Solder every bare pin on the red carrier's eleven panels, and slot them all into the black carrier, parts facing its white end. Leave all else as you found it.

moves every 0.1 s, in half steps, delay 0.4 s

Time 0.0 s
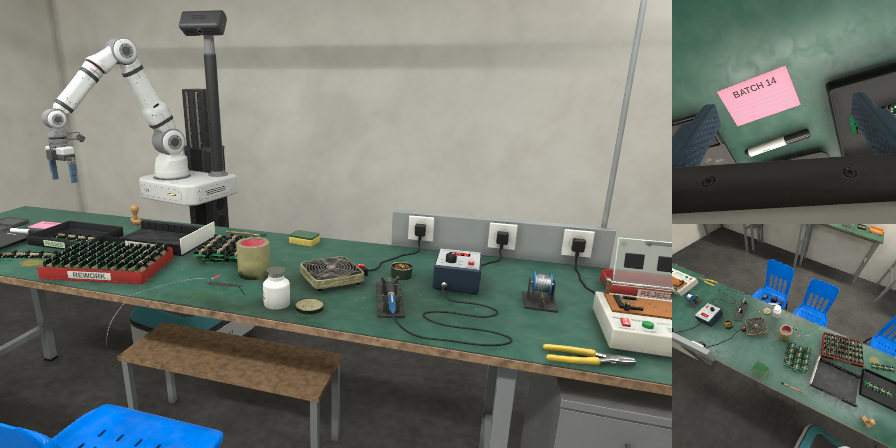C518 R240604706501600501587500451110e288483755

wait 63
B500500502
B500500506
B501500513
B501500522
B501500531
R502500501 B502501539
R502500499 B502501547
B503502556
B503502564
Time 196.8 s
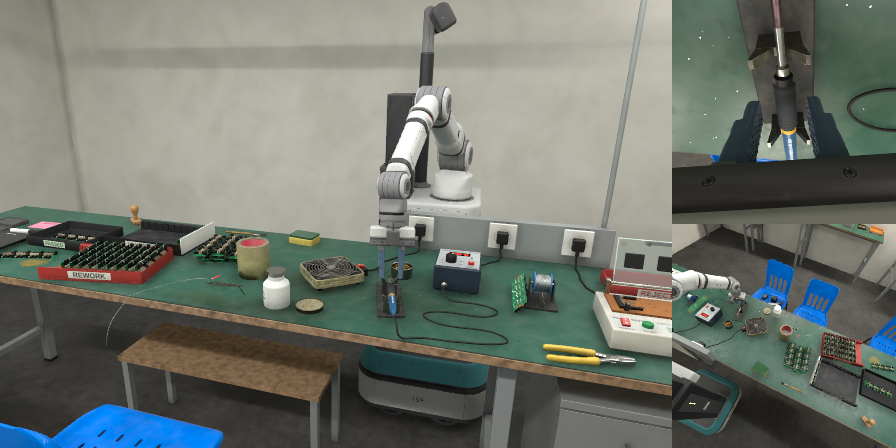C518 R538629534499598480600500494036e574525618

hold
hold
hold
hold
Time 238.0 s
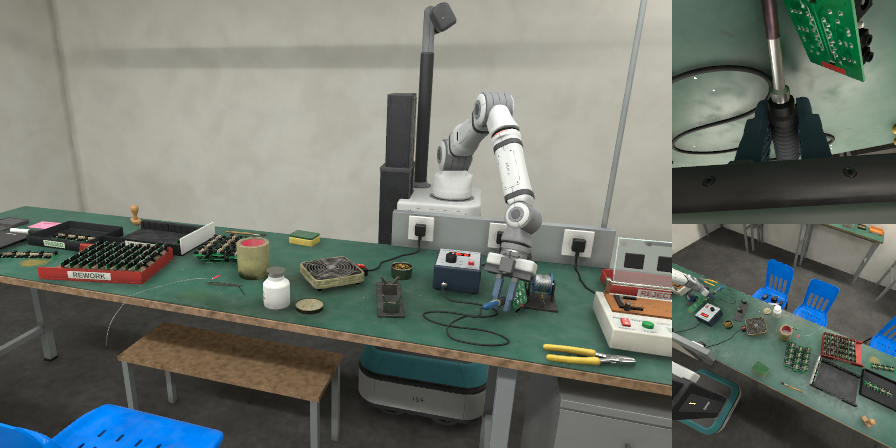C518 R603642516472589463580500440019e616528608

R490478520507492496500
R493484533512482493500
R501500540517474492500
R507510543521472491500
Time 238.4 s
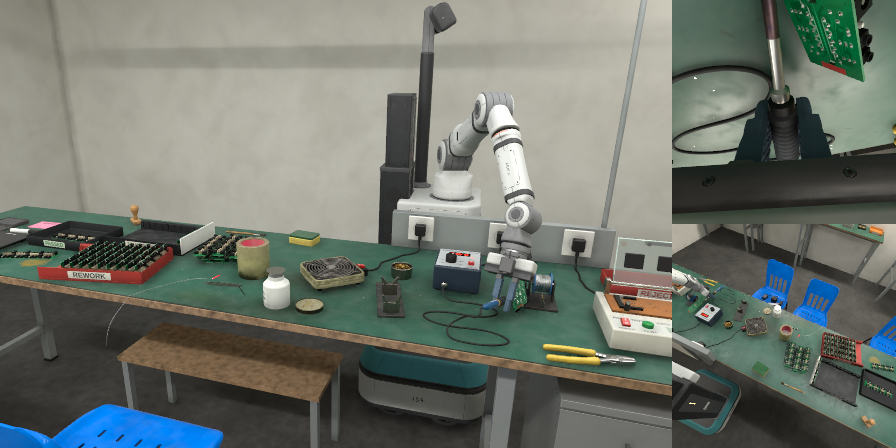C518 R603642517472589463580500440019e616528608

R508508546522472489500
R509508544520472489500
R508506538517476490500
R504504522510486494500
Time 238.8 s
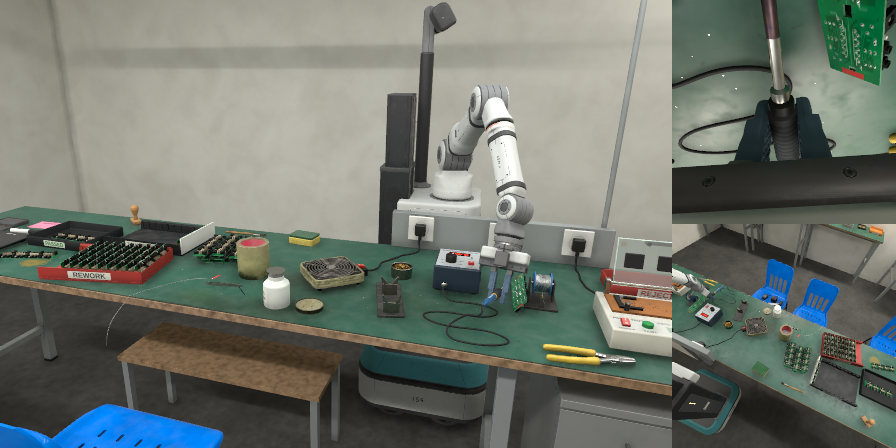C518 R602640523480592467587501450019e613523610

R502500509
R499498502500498500500
hold
hold
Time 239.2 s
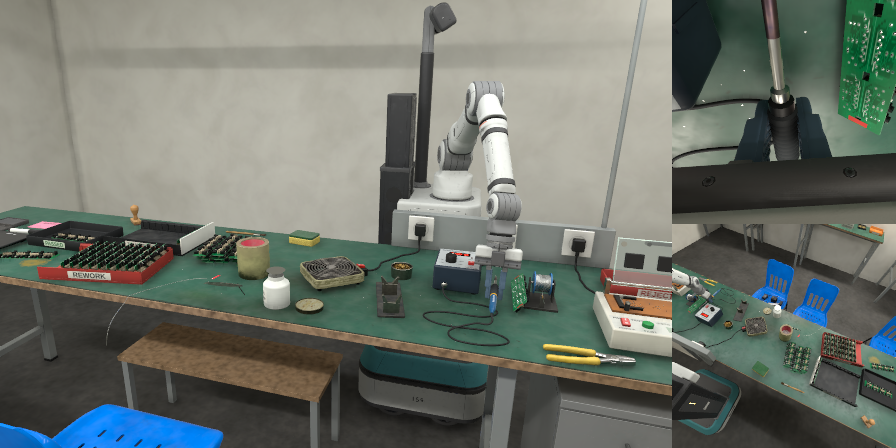C518 R604642532493597479595500468019e609521612

R500500500
hold
hold
R498502499
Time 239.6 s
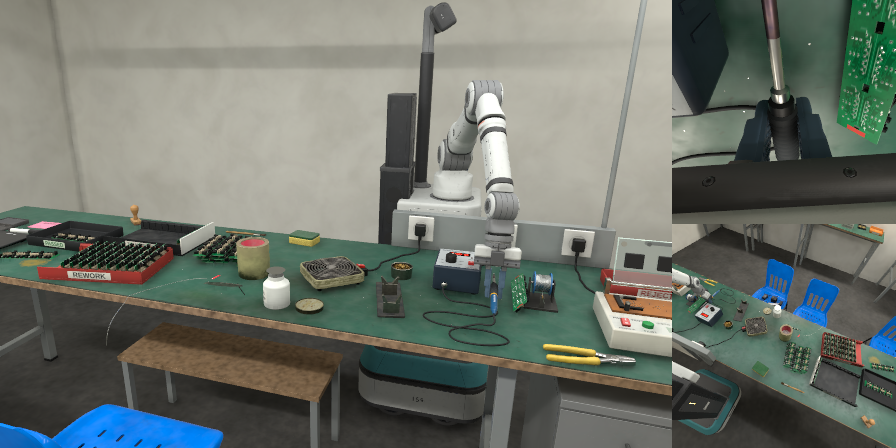C518 R604642533494598480596500471019e609520612

hold
hold
hold
hold
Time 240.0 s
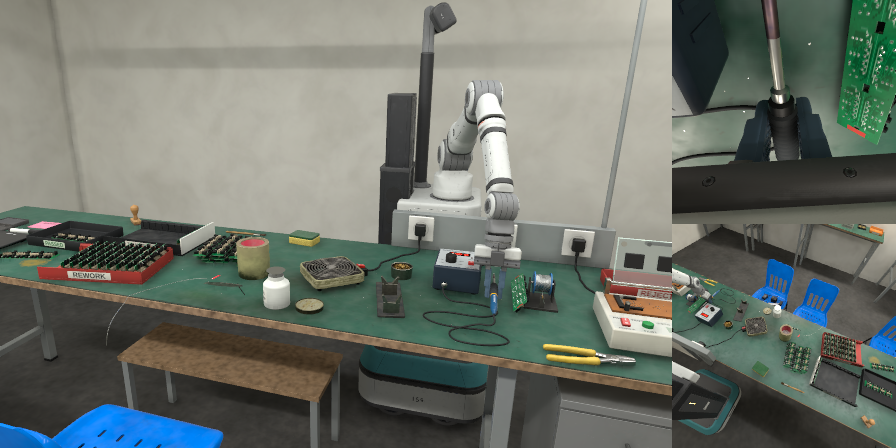C518 R604642533494598480596500471019e609520612

hold
hold
hold
hold
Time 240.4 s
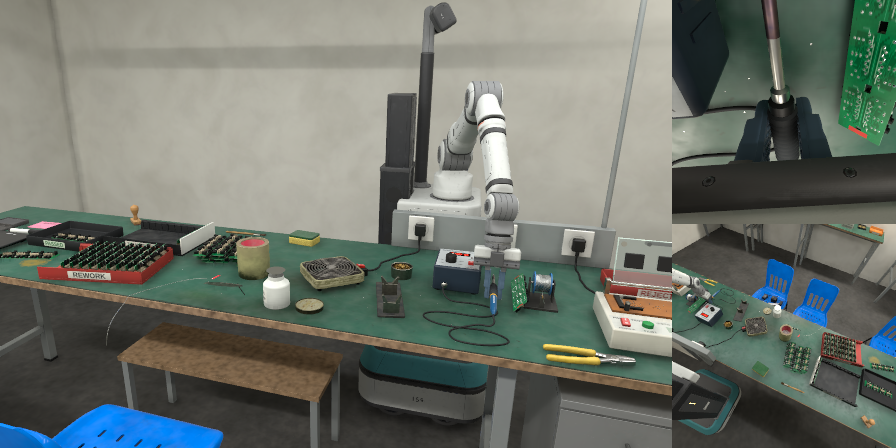C518 R604642533494598480596500471019e609521612

hold
hold
hold
hold
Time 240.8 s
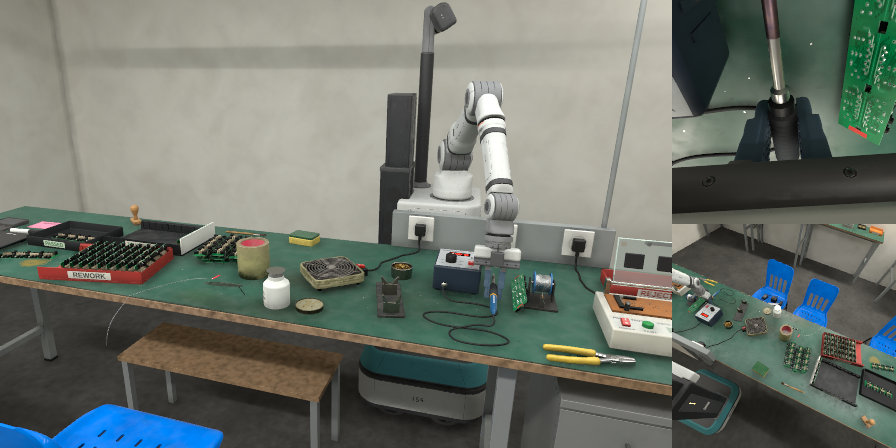C518 R604642533494598480596500471019e609521612

hold
hold
hold
hold
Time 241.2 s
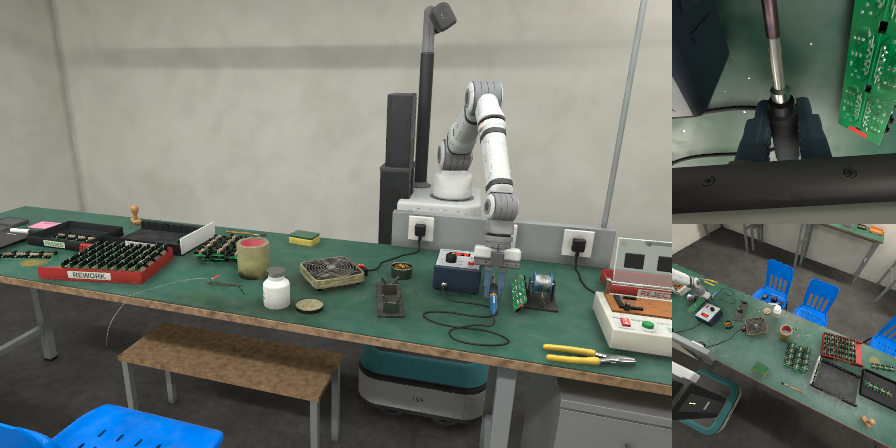C518 R604642533494598480596500471019e609521612

hold
hold
hold
hold
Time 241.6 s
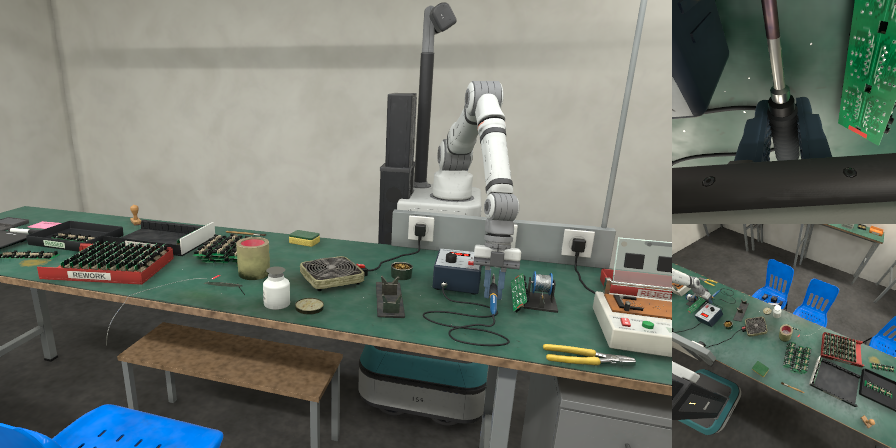C518 R604642533494598480596500471019e609521612

hold
hold
hold
hold
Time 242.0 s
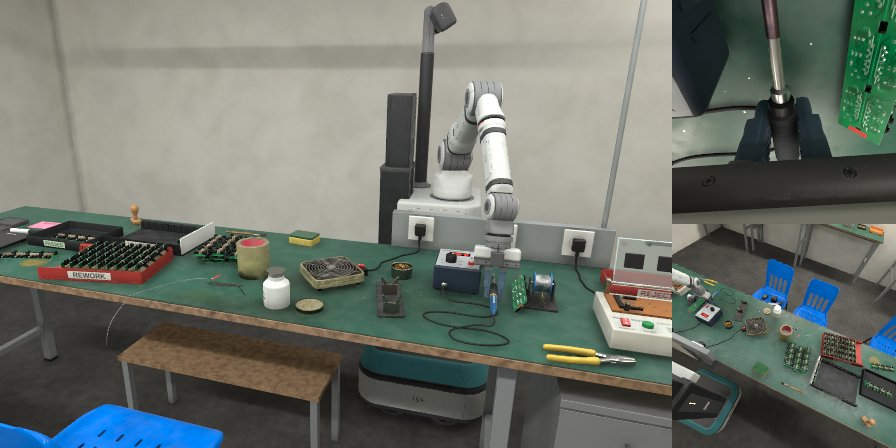C518 R604642533494598480596500471019e609521612

hold
hold
hold
hold
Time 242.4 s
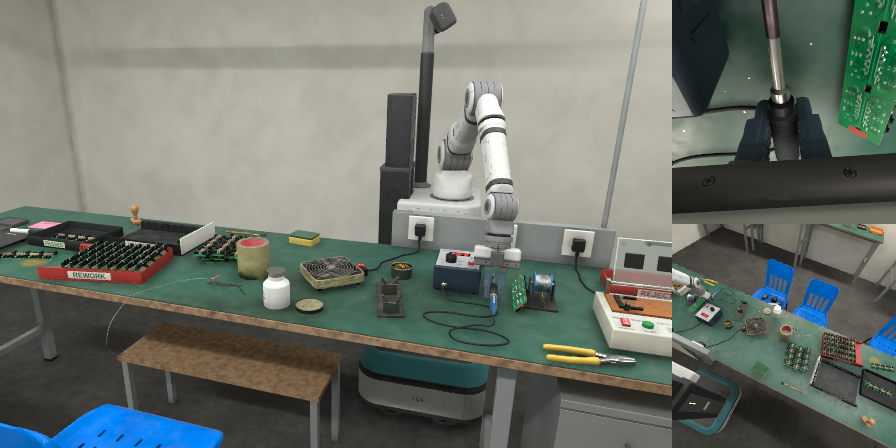C518 R604642533494598480596500471019e609521612

R498468493
R494436484
R483412479
R468412479502498501500
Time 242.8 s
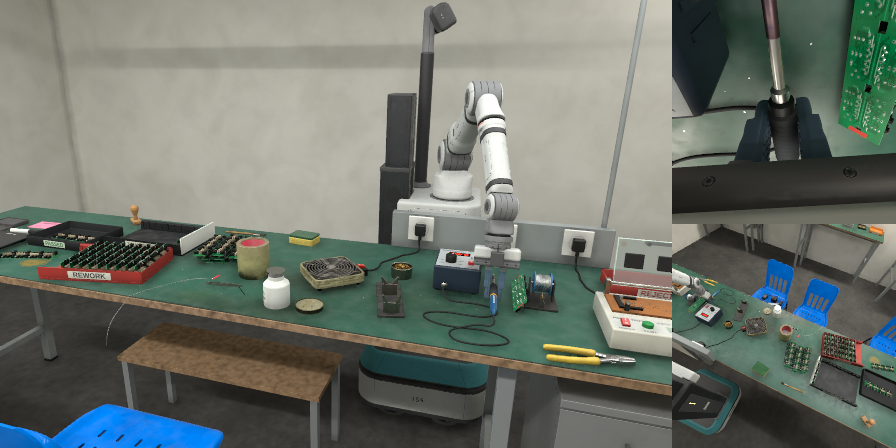C518 R604642533494598480596500471019e609521612

R438434485502494501500
R409464491500490500500
R391486497498490499500
R390494501499490502500
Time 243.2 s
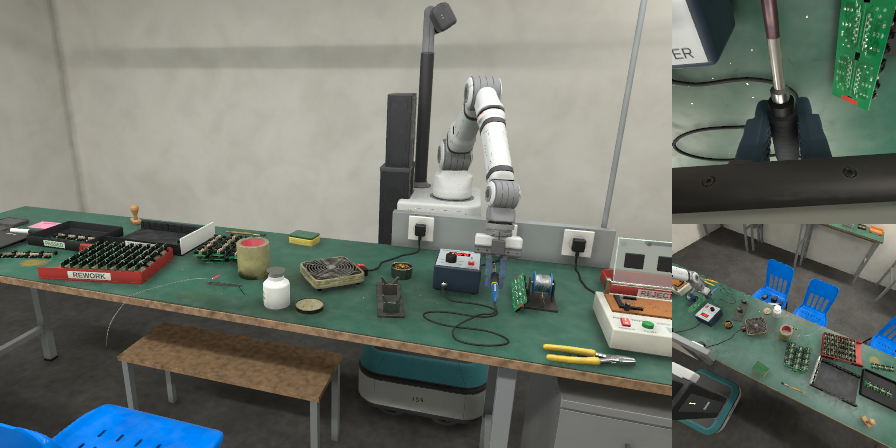C518 R602631530494598480596500471019e608516615

R392498501499488502500
R391502503499488502500
R390508507498488499500
R391516511498488499500
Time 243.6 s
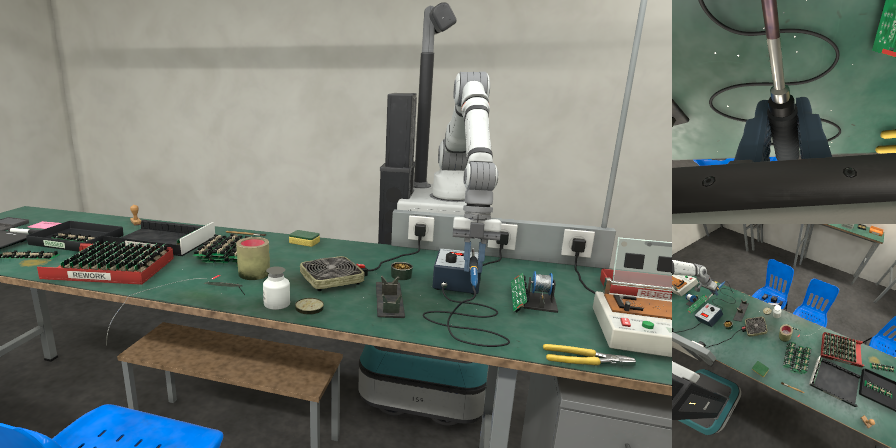C518 R585622528496598480597500477019e599515617

R396526517499490502500
R403536519499490502500
R425546517499492502500
R447554510500494500500
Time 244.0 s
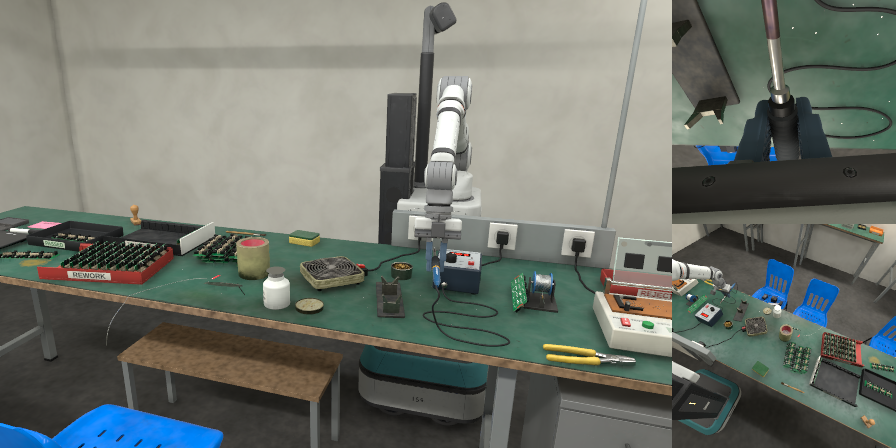C518 R562622528497598479599500485019e587518617

R474554503
R492548500
R500536500
R502524501
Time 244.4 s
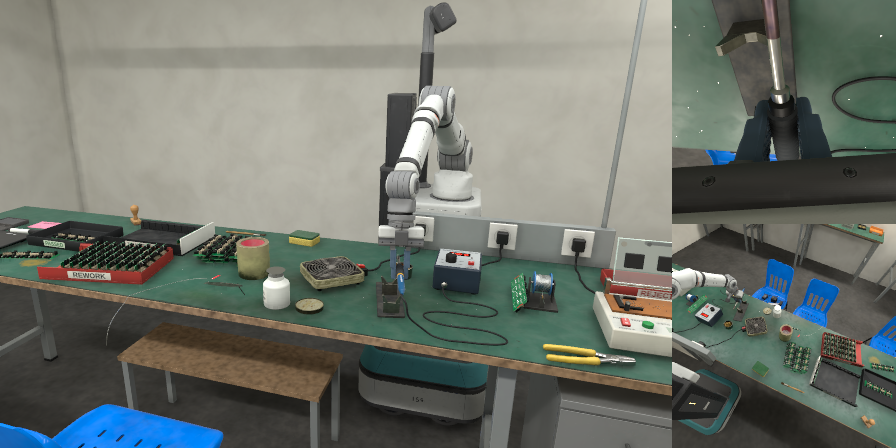C518 R542630531499598479600500493019e575525617

R500512500
R500504500
hold
hold
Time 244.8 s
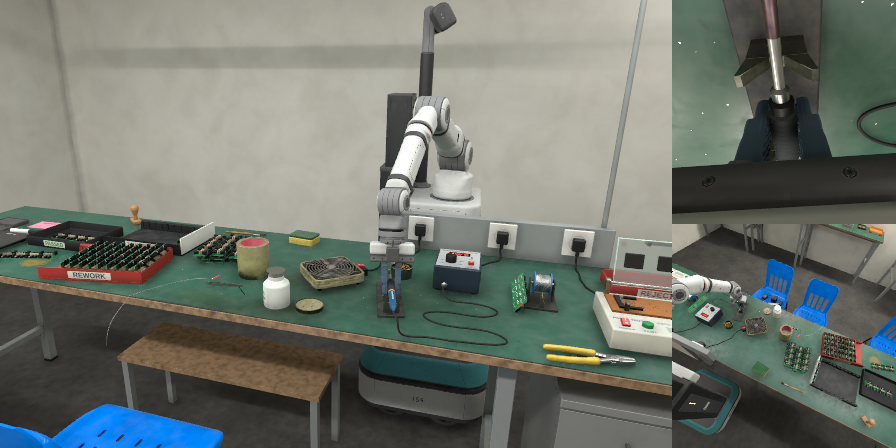C518 R538640532499598479600500494019e572532615

hold
hold
R502498501
R502496501
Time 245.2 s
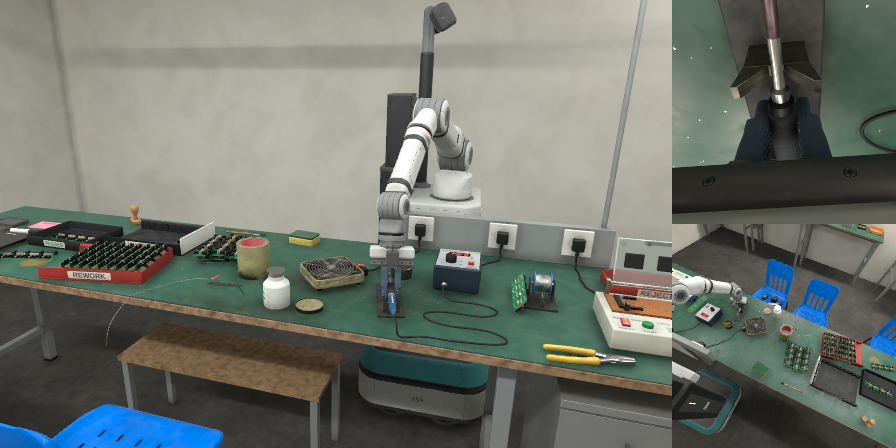C518 R538642532499598479600500494019e572533614

hold
hold
hold
hold
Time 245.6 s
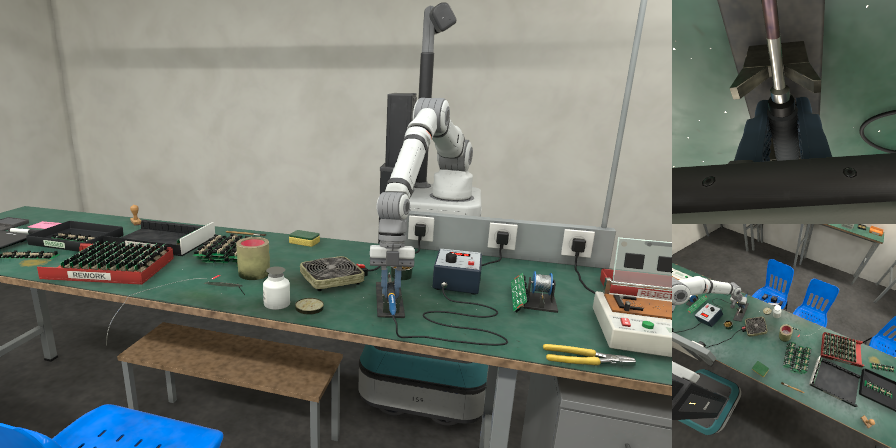C518 R538642532499598479600500494019e572533614

hold
hold
hold
hold
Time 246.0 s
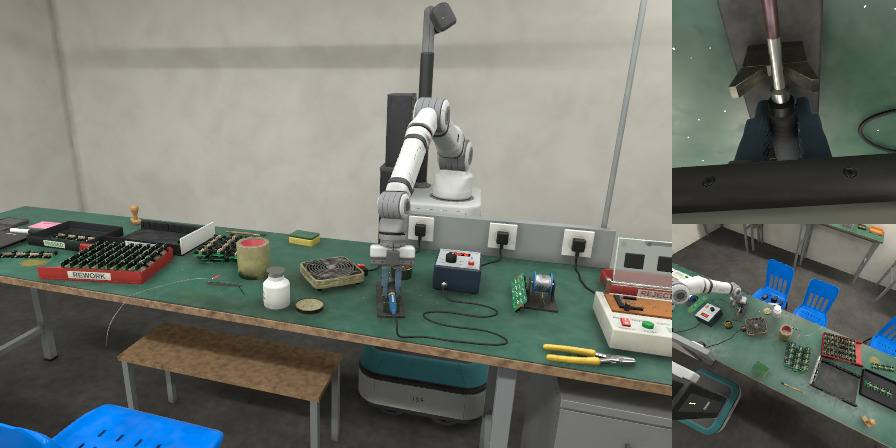C518 R538642532499598479600500494019e572533614

hold
hold
R500500500500500500515
hold
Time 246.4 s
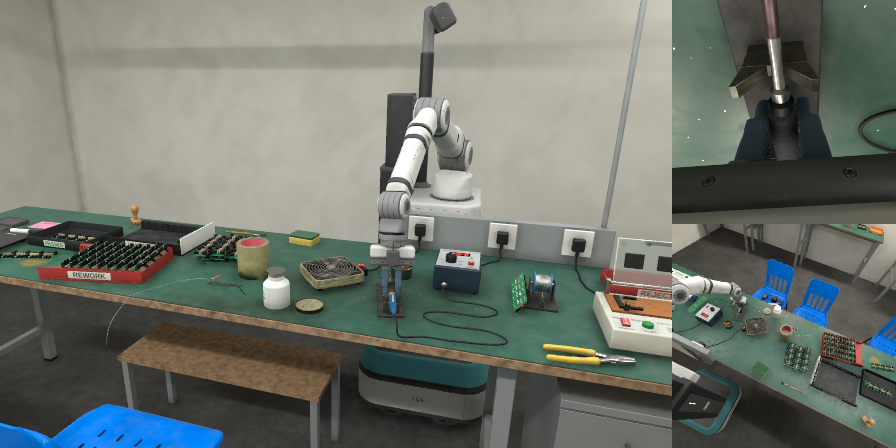C518 R538642532499598479600500494019e572533614

hold
hold
hold
hold
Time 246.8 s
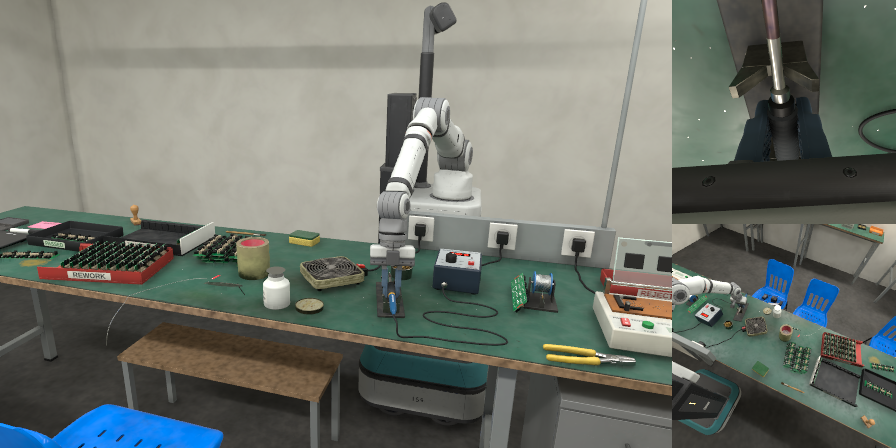C518 R538642532499598479600500494019e572533614

R499486502
R502458509
R512434516499500502500
R534426520501502504500
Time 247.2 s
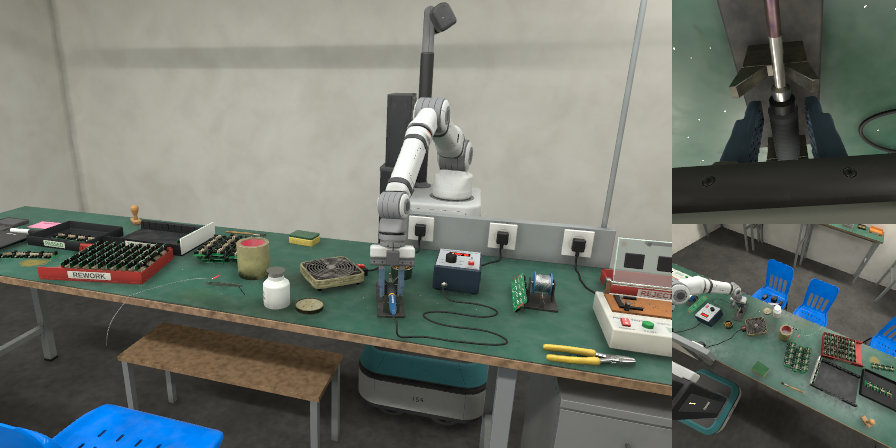C518 R538642532499598479600500494034e572533614

R561432519504504507490
R582446519507504512500
R593460517507506512500
R597470516507506512500
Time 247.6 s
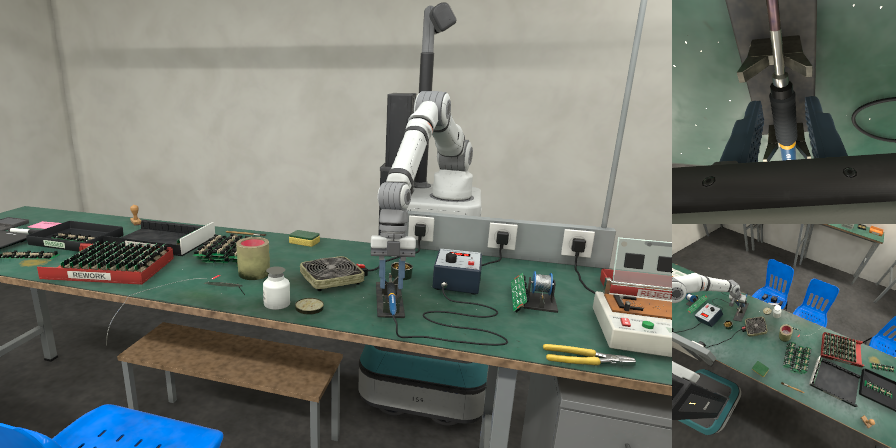C518 R539634533499598478600500494034e574527617

R599474517509506513500
R600480519510508515500
R600488519510510515500
R600494519510510515500
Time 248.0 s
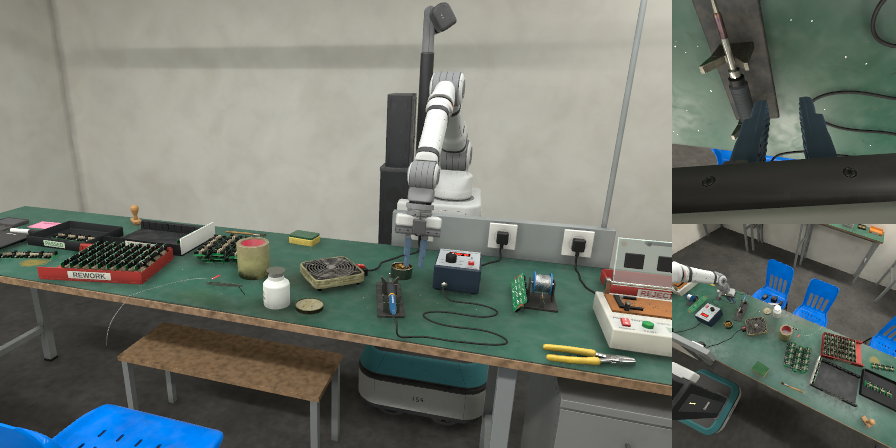C518 R555622538490598482599508491024e586513622

R602500522510510515500
R602500522510510515500
R602502522512510516500
R600502519512510516500
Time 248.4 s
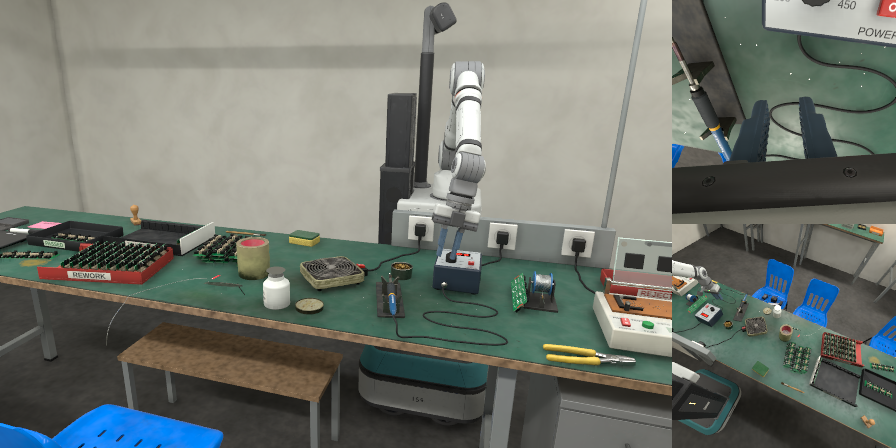C518 R576618542478597489597520486024e600507624

R600502521510510515500
R602502522510510515500
R602502522512510516500
R602506522512510516500
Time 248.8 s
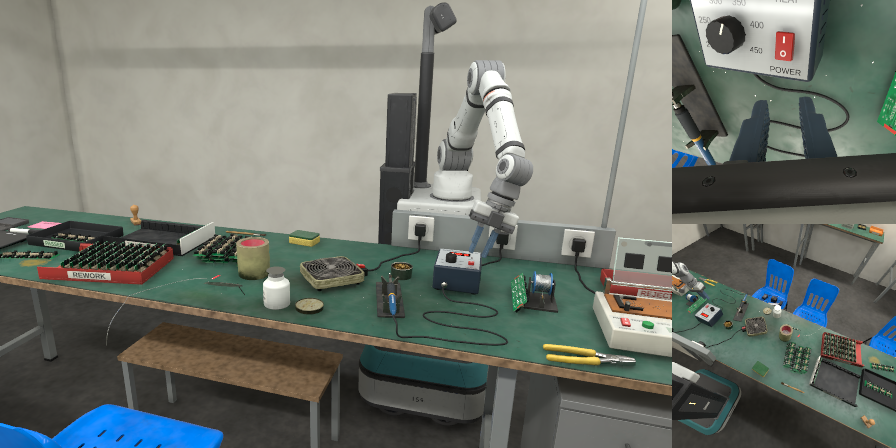C518 R598617547466594498593533481024e614507623

R590522519511510520500
R567550512511508526500
R545570504511504528500
R523570500510502524500
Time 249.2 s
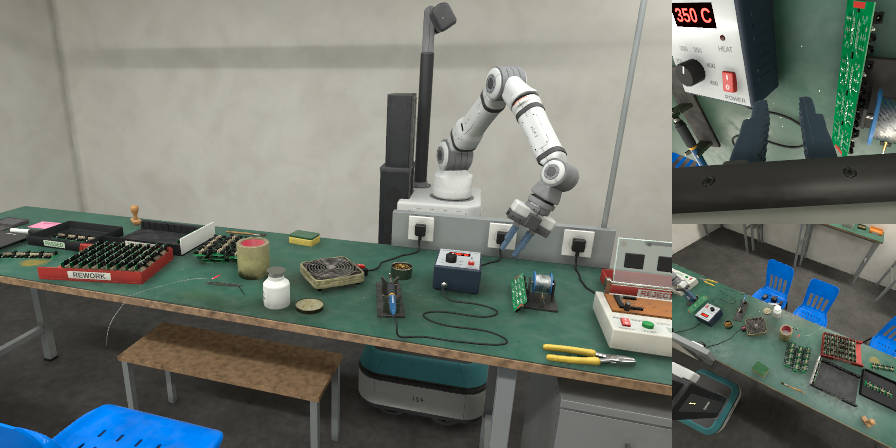C518 R619618552455589508586546478024e629511621

R508550500506500516500
R500524500
hold
hold
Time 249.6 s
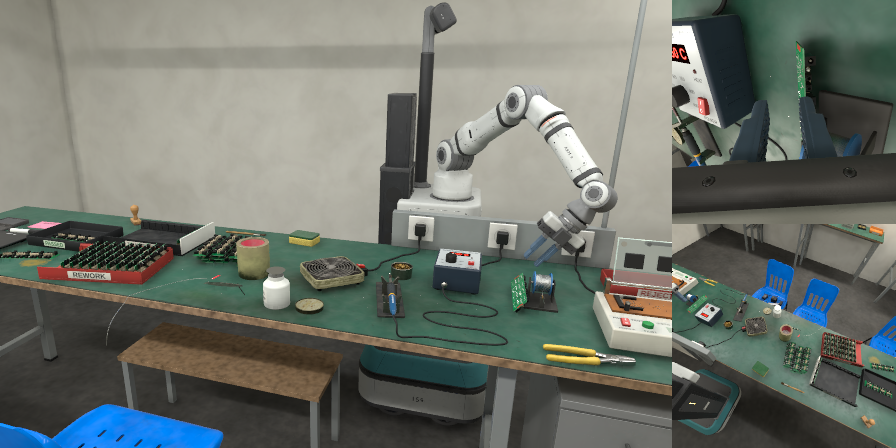C518 R634627554440578518575562477024e642526614

hold
hold
hold
hold
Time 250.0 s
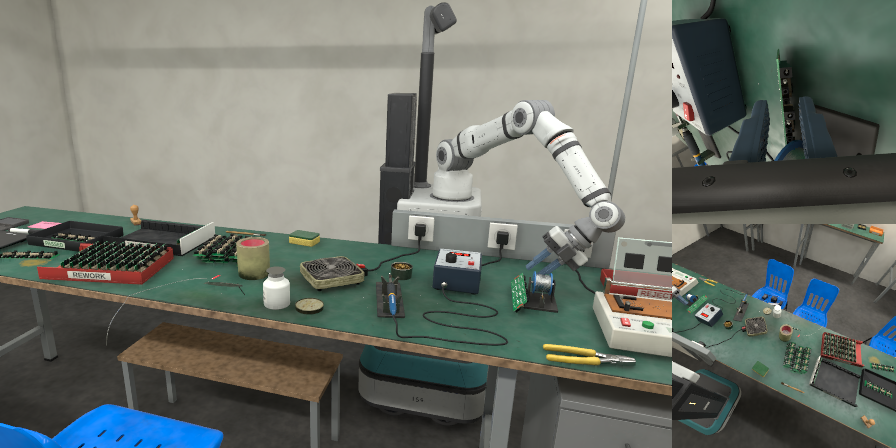C518 R636633554435573520570568479024e646534611

hold
hold
hold
hold
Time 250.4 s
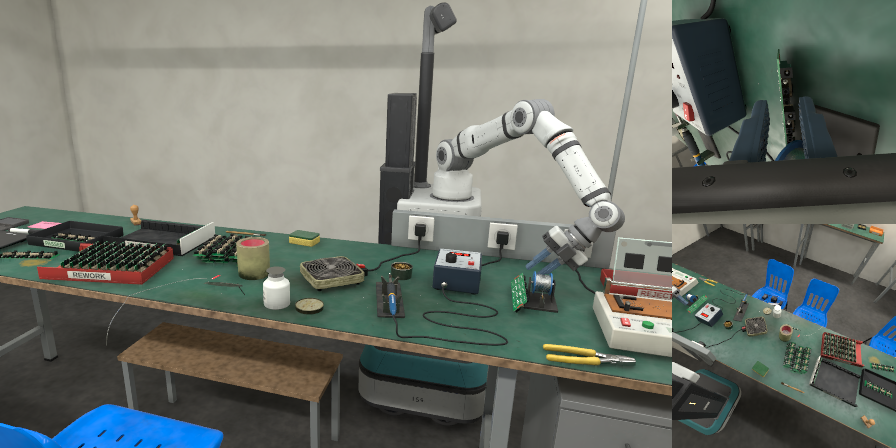C518 R635633554435573520570568479024e646534611

hold
hold
hold
hold
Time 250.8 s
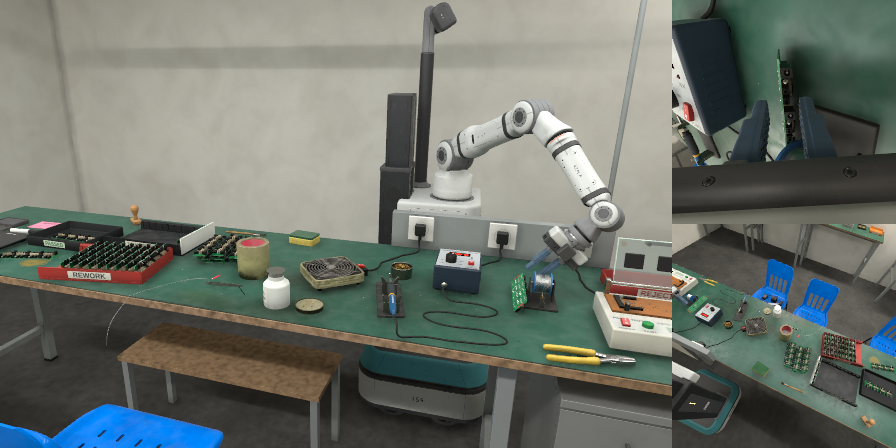C518 R635633554435573520570568479024e646534611

hold
hold
hold
hold
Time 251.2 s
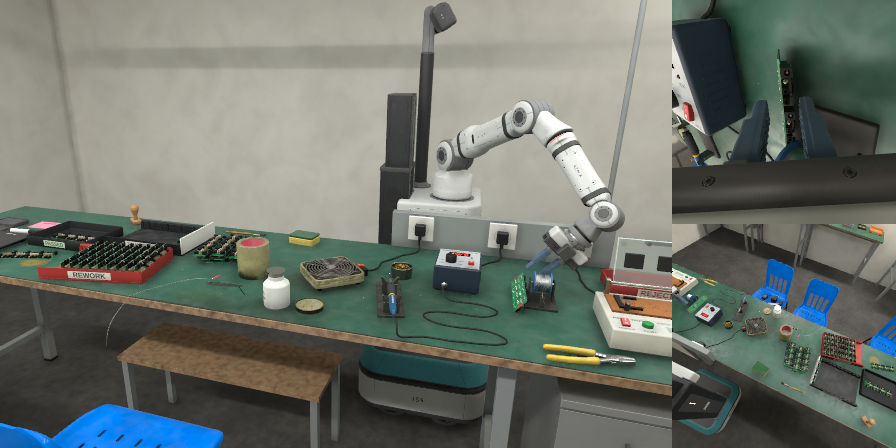C518 R635633554435573520570568479024e646534611

hold
R489514503
R477528508
R473532509500502500500
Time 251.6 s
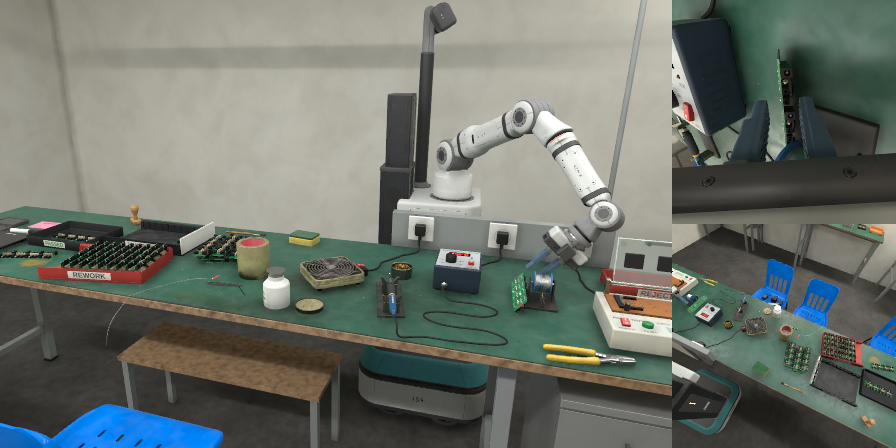C518 R635633554435573520570568479024e646534611

R475524508
R487514503
R496504501
hold
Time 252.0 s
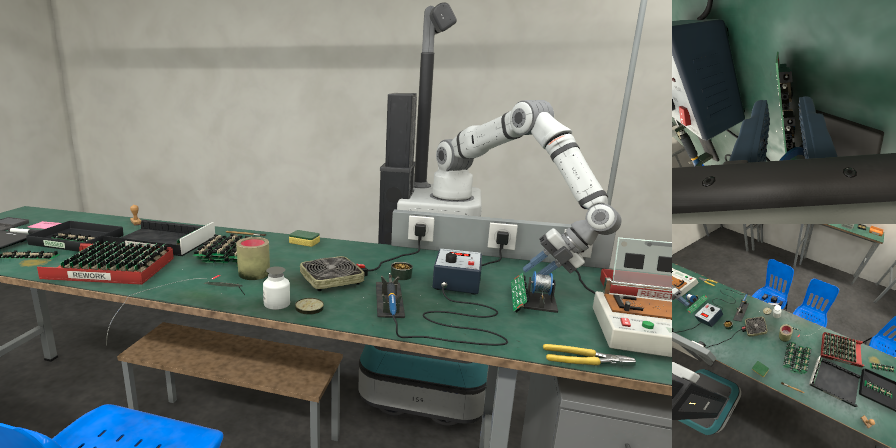C518 R633636555435573520570568479024e645534611

R500500500500500500476
hold
hold
hold
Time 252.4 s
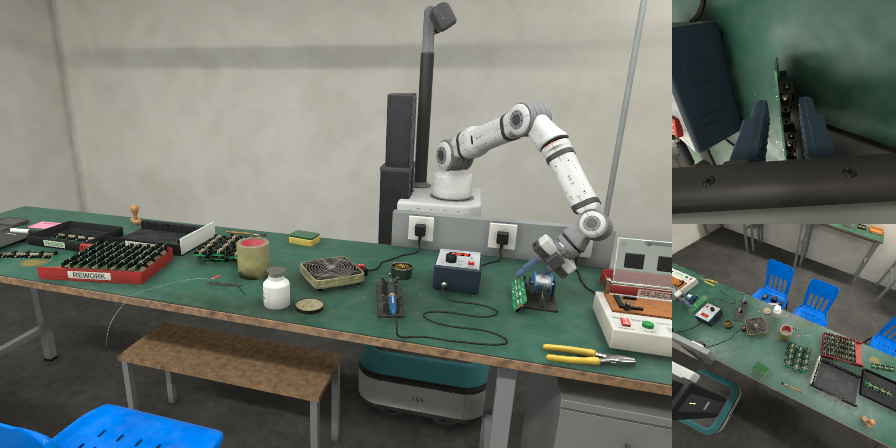C518 R630640556435573520570568478024e643535610

hold
hold
R500496500
R493484502499500498500
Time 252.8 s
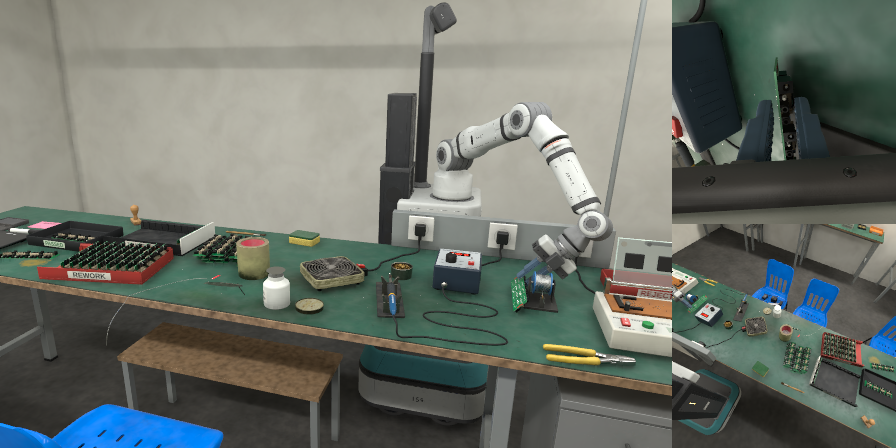C518 R630640556435573520570568478013e643535610

R486466505497500495500
R482448505494500484500
R484438506492500475500
R484436506490500470500
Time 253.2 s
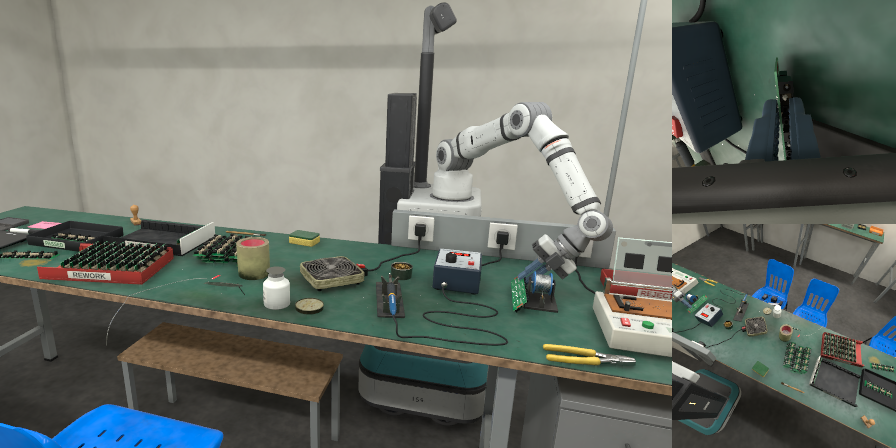C518 R630640556435573520570568478008e643535610

R486438506490500468500
R488442507490500468500
R488446507490500468500
R488448507490500468500
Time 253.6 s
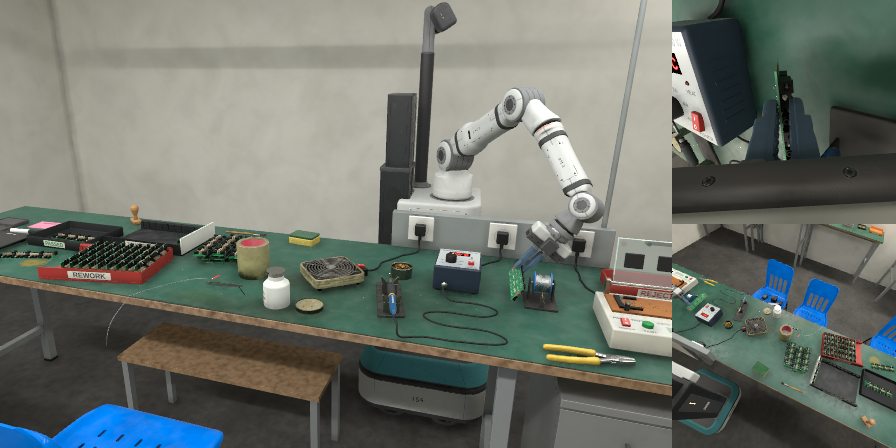C518 R627630557444581517577559476008e638523615

R488448507490500468500
R487448509490500468500
R488448507490500468500
R490450506490500470500
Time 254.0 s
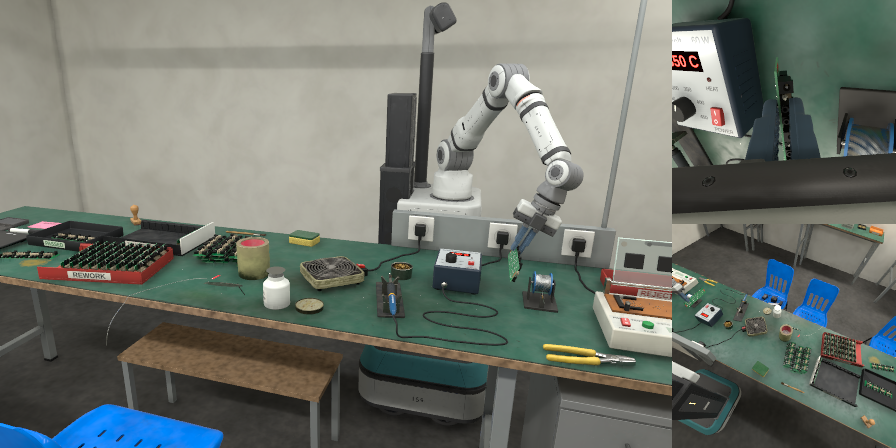C518 R624618559464593511589537473008e628507624

R492456506492502475500
R495474505496502484500
hold
hold
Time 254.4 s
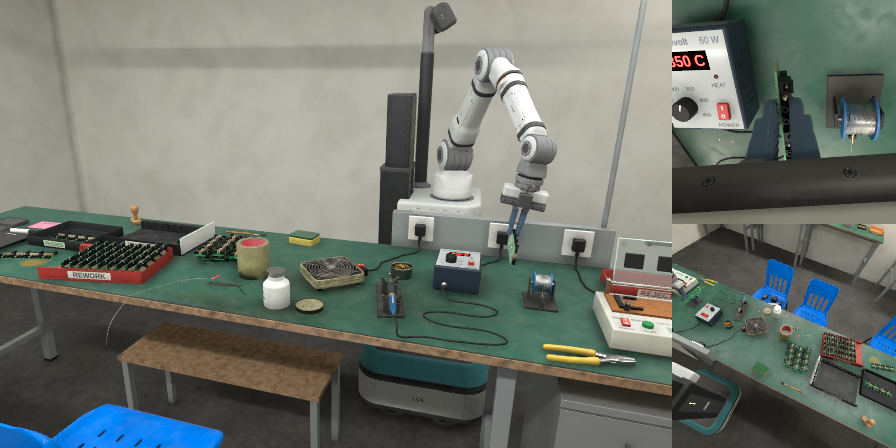C518 R622607560487599504595513471008e619497634

hold
R500498500
hold
hold
